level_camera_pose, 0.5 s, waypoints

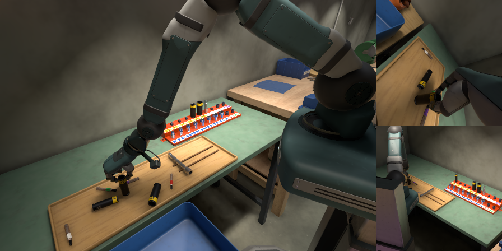R -231 471 493, -9 95 30, -95 1 -32, 11, tips 15 28 124, 15 64 125, 7 44 65. Base. Camera 554, -1 49 87, 100 3 0
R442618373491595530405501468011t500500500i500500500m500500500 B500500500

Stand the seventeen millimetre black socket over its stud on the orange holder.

R447607387493595531402500479000t500511497i502489497m500501497
